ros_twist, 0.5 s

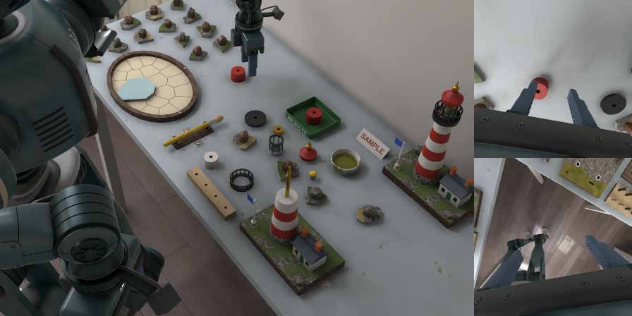R 347 -333 1176, 0 0 -100, 0 -100 0, 110. L 280 593 860, 0 0 -100, 52 -86 0, 53. Base. Camera 583 -626 1850, -18 66 -73, 97 26 -1

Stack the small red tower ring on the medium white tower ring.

right_twist: {linear: {x: 0.000, y: 0.000, z: 0.000}, angular: {x: 0.00, y: 0.00, z: 0.00}}
right_gripper: {position: 0.110}
left_twist: {linear: {x: -0.044, y: 0.023, z: -0.025}, angular: {x: 0.00, y: 0.00, z: 0.00}}
left_gripper: {position: 0.053}
cmd_vel: {linear: {x: 0.000, y: 0.000}, angular: {z: 0.000}}
